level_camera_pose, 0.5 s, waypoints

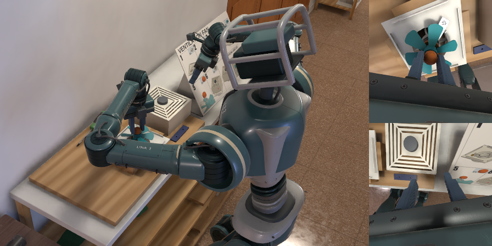R 97 1004 1504, -34 93 9, 25 0 97, 52. L -101 1080 1276, 1 100 1, 88 -1 48, 26. Base. Camera 1220, 4 63 77, 100 -6 0
R524751626466593509525500597052 L475770569501600501588499548026 B500500500

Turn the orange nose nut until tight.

L475770569501600500576499435022
